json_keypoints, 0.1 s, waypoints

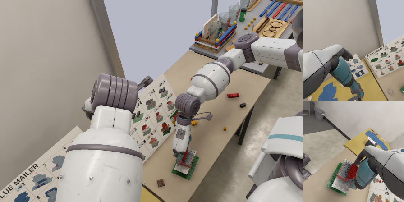R 418 106 102, 1 0 -100, -21 98 0, 40, tips 21 16 153, 21 98 154, 9 56 79. L 520 328 507, 1 0 -100, -100 0 -1, 119, tips 22 14 152, 30 -130 154, 6 -130 154. Base. Camera 110 517 1052, 50 -46 -74, -76 -64 -12
{"right": {"points": [416.8, 105.8, 222.2, 423.9, 76.9, 102.1, 411.3, 135.9, 102.3], "thumb": [21.1, 16.1, 153.3], "index": [21.1, 97.9, 154.3], "middle": [9.2, 55.7, 79.0]}, "left": {"points": [519.4, 327.9, 626.5, 450.6, 328.3, 506.2, 589.6, 328.1, 506.9], "thumb": [21.5, 13.5, 151.9], "index": [29.9, -129.7, 153.6], "middle": [5.8, -130.2, 154.5]}, "base": [0.0, 0.0, 0.000]}

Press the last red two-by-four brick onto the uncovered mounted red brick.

{"right": {"points": [417.2, 106.3, 227.5, 424.7, 72.8, 107.5, 410.5, 139.9, 107.5], "thumb": [21.2, 9.9, 153.3], "index": [21.4, 105.2, 154.3], "middle": [9.2, 54.7, 85.0]}, "left": {"points": [520.4, 327.9, 626.0, 450.9, 327.8, 506.0, 589.9, 327.9, 506.0]}, "base": [0.6, 0.1, 0.001]}
